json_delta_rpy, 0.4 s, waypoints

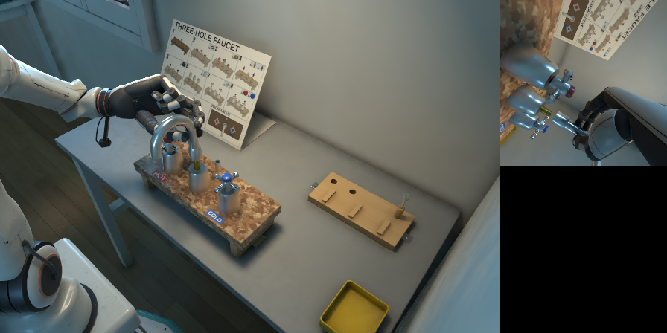R 483 10 260, -3 -100 -5, 100 -3 4, 16, tips 22 45 177, 35 83 179, 9 83 177, -14 61 79, -31 60 72. Base. Camera 86 -519 777, 54 47 -70, 66 -76 -1

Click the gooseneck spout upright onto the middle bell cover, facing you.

{"arm": {"position": {"x": -1.2, "y": -1.6, "z": -10.1}, "rotation": {"roll": 0.1, "pitch": 0.5, "yaw": -0.5}, "grip": 0.01, "thumb": {"thumb_x": 3.3, "thumb_y": 36.9, "thumb_z": -14.8}, "index": {"index_x": -4.6, "index_y": -19.4, "index_z": -8.2}, "middle": {"middle_x": -1.4, "middle_y": -15.3, "middle_z": -7.5}, "ring": {"ring_x": -0.2, "ring_y": 0.4, "ring_z": -0.4}, "little": {"little_x": 0.5, "little_y": 0.0, "little_z": 0.0}}, "base": {"forward": -0.1, "left": 0.0, "turn_left": 0.0}}
